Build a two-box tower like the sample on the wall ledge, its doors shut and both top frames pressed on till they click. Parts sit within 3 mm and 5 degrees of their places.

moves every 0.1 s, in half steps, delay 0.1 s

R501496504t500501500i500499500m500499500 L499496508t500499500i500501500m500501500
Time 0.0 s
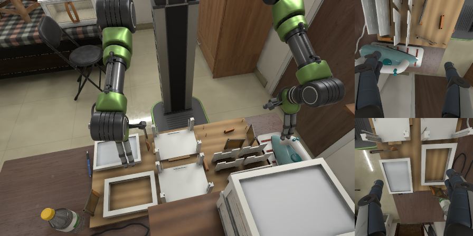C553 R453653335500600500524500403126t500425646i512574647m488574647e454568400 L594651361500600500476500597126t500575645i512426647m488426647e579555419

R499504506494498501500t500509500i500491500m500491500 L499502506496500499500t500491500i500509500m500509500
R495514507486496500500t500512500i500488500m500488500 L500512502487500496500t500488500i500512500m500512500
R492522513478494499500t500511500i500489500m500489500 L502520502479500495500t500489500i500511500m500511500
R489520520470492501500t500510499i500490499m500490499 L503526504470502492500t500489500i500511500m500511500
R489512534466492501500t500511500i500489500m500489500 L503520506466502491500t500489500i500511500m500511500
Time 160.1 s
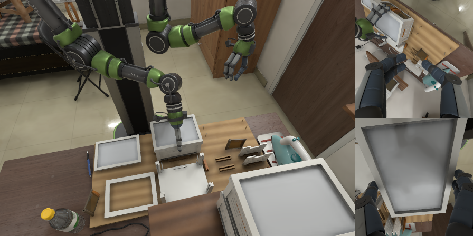C553 R496675364500600503479497598126t500417640i512585640m488585640e412603405 L556631403474584452575548545032t500525646i512476647m488476646e480611441

Rt500497498
R498496498t500496498i500503499m500502499 L498500498
R493482493502498502500t500496498i500502499m500502499 L502514475504498501500
R487470480507492503500 L506530448507496503500
R473476454515484504500 L510546420513496504500
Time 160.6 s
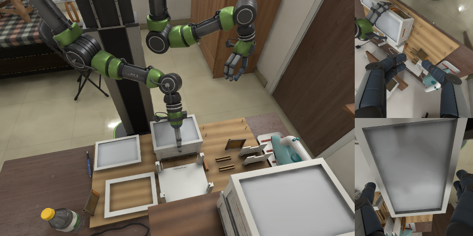C553 R496675364499600503479497598126t500412637i512589638m488588638e412604405 L556632402474584453575548546032t500525646i512476647m488476646e480611441

R458494427521476505500t500504503i500495504m500496503 L507554400515494504500
R447504403523470503500t500512508i500488508m500489508 L501558387516496500500
R441504392520466497500t500512508i500487508m500488508 L492560384518496497500
R441500392515468492500t500513506i500486506m500487507 L482558383517496493500
R444498399510472488500t500513503i500487503m500486503 L472554385517498491500
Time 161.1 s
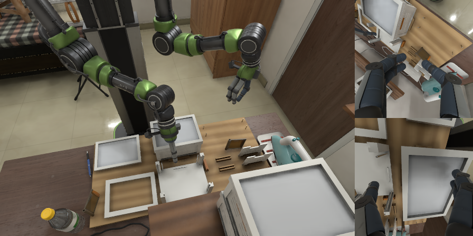C553 R488673347495599516462483591126t500419643i512580644m488581643e409603397 L557644380474589462572544553032t500525646i512476647m488476646e489611437

R453496416504478489500t500512501i500489501m500487501 L464550386514500488500
R464496437500484490500t500512500i500487500m500488500 L458548387514500484500
R476496459499490494500t500511500i500488500m500488500 L448546389511502482500
R484498476499494496500t500512500i500488500m500488500 L441544392511504480500
Rt500512500i500488500m500488500 L433540395509506478500
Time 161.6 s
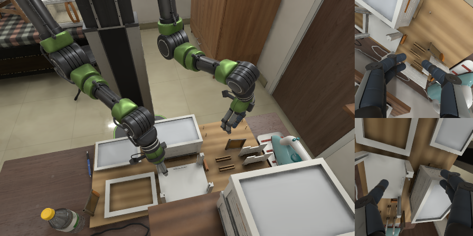C553 R479673330499598521446482582105t500438646i512560646m488561646e406603390 L550657354483595474575530558032t500525646i512476647m488476646e494610427

R495498497t500512500i500488500m500488500 L425536396507506477500
Rt500512500i500488500m500488500 L421534397502508475500
Rt500512500i500488500m500488500 L423532396500508476500
Rt500512500i500488500m500488500 L437532394499508480500
Rt500512500i500488500m500488500 L455530392500506486500
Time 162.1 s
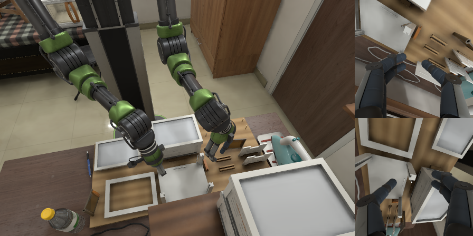C553 R478672328500598521445483582069t500456646i512543646m488543646e405602390 L535665331499598479582512556032t500525646i512476647m488476646e493607415

Rt500512500i500488500m500488500 L477526402499506492500
Rt500512500i500488500m500488500 L493520418
Rt500504499i500497500m500497500 L502514445498502498500
Rt500503500i500498500m500498500 L503506469
Rt500503500i500498500m500498500 L500502488
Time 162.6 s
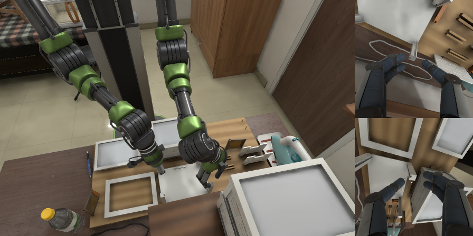C553 R478672328500598521445483582037t500473646i512527647m488527647e405602390 L530672310505598479585507553032t500525646i512476647m488476646e494600396

Rt500508498i500494499m500494499
Rt500502500i500499500m500499500
Rt500506498i500495499m500495499
Rt500497501i500500501m500500501
hold
hold
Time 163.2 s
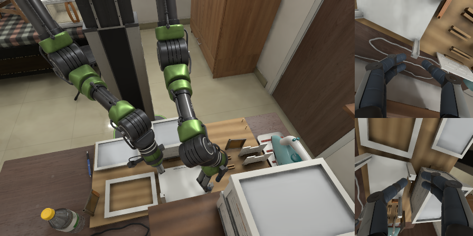C553 R478672328500598521445483582027t500478644i512523646m488523646e405602390 L530672308505598479585507552032t500525646i512476647m488476646e494598394

R500520502 L500518502
R500540500498500500500 L503538504
R500550500 L502548502
R500542500 L502542502
R498528502 L500526502
